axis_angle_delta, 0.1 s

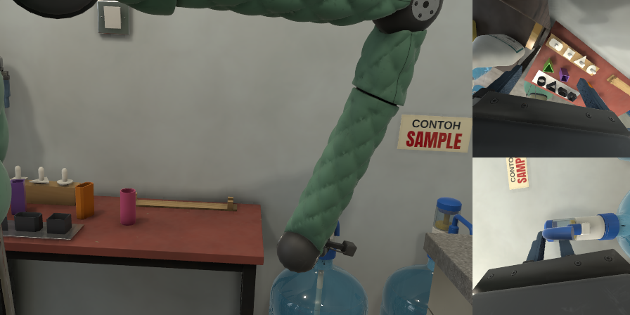R 310 -826 854, 70 -71 6, -4 -12 -99, 26. L 739 -13 1058, 0 0 -100, 0 -100 0, 110. Camera -591 -287 1238, 92 -30 -24, -30 -95 5

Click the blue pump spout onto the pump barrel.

right position: -0.9 0.8 -0.2; rotation: 0.95 -0.28 -0.11 0.1
left position: 0.0 -0.1 -0.1; rotation: 0.90 0.44 -0.05 0.1
